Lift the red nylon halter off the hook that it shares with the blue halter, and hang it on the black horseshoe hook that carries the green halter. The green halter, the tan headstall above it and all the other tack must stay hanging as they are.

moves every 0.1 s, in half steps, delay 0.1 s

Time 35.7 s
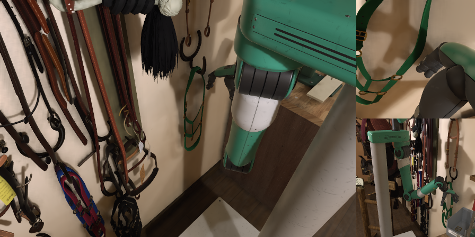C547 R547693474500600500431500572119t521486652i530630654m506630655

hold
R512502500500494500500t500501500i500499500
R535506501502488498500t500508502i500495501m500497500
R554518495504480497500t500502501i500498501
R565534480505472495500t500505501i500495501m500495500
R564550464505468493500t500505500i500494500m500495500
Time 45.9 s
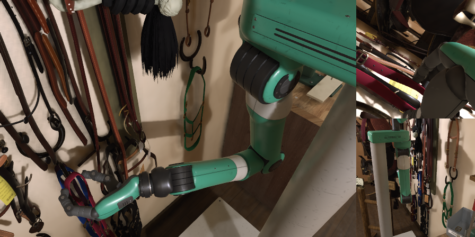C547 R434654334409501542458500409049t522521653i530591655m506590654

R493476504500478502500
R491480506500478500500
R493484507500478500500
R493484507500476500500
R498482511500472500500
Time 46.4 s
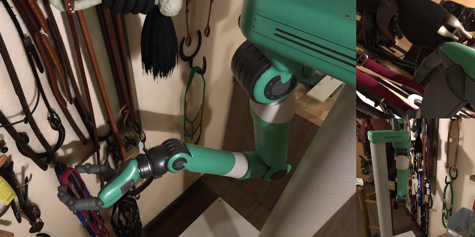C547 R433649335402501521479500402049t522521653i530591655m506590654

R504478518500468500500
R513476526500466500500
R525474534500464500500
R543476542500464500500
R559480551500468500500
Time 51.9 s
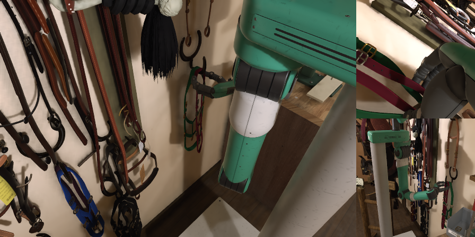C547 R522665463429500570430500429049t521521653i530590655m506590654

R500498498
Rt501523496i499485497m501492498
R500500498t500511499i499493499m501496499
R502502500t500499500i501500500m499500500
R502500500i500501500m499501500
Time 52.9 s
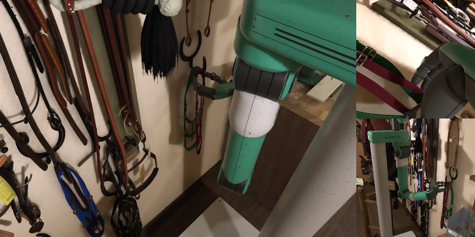C547 R524665461430500571429500430055t521518653i530594655m506593655

R535482460500510500500t500491500m500513500
R541476459500514500500t500495500m500507500
R544468456500518500500t500499500
R542462457502520500500
R537464464502518500500
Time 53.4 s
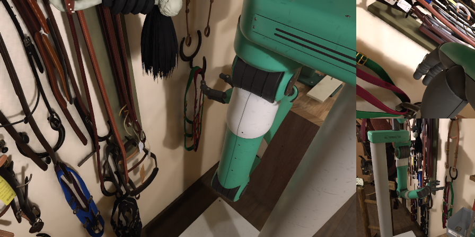C547 R535659450439501579421500439081t521507653i530609655m506608655

R531470471500514502500i499500500
R519480482500510502500
hold
hold
hold
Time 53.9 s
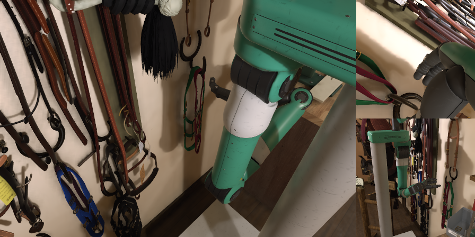C547 R542652444449500586414500449081t521507653i530609655m506608655

hold
hold
hold
hold
hold
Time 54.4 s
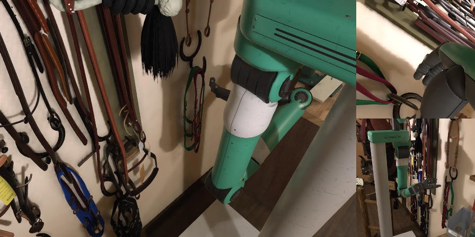C547 R542652444448500586414500448081t521507653i529609655m506608655

hold
hold
hold
hold
hold
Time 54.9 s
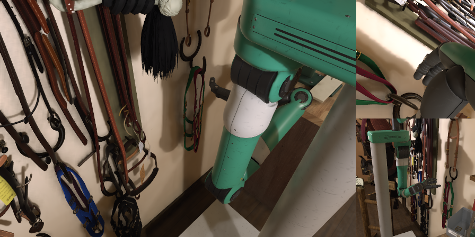C547 R542652444448500586414500448081t521507653i529609655m506608655

hold
hold
hold
hold
hold
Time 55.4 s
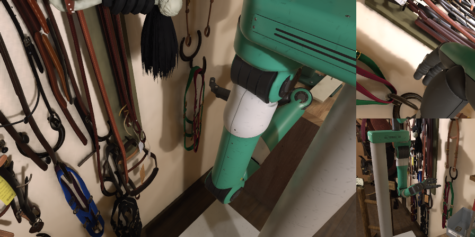C547 R542652444448500586414500448081t521507653i529609655m506608655

done
